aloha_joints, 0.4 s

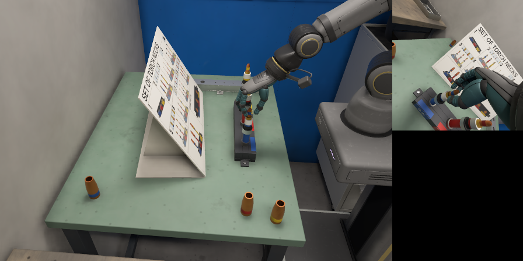R joints 24 -12 36 135 9 18 -1, 419 92 155, 1 -1 -100, 99 13 0, 16, tips 13 25 105, 20 54 106, 5 54 105. Torso joints 569. Base. Camera 506 747 627, 7 -76 -64, -100 -9 0
[0.423, -0.213, 0.634, 2.353, 0.163, 0.316, -0.023, 0.20, 0.013, 0.025, 0.105, 0.020, 0.054, 0.106, 0.005, 0.054, 0.105, 0.569, 0.000, 0.000, 0.000]

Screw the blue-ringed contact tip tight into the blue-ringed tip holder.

[0.059, -0.033, 0.065, 2.219, 0.820, 0.658, -1.436, 0.20, 0.013, 0.024, 0.105, 0.020, 0.053, 0.106, 0.005, 0.053, 0.105, 0.569, 0.000, 0.000, 0.000]
